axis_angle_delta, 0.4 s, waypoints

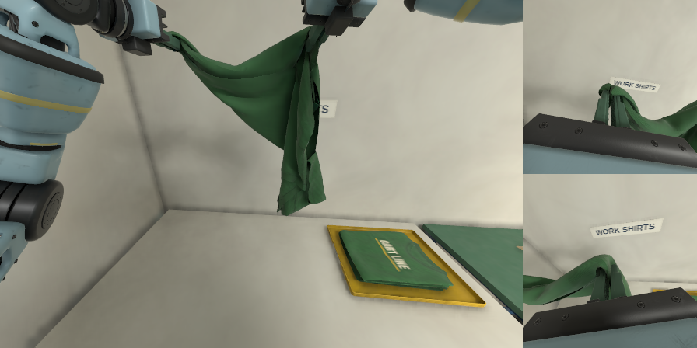R 591 -87 783, 89 18 -42, 20 -98 0, 6. L 583 237 787, 98 -21 -8, -21 -98 0, 6. Base. Head 3 24. Camera 106 5 675, 91 5 -41, 5 -100 0

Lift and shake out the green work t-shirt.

right position: 0.0 -0.1 0.0; rotation: 0.34 -0.93 -0.12 0.2; gripper: 0.7
left position: 0.0 -0.1 0.0; gripper: 0.7
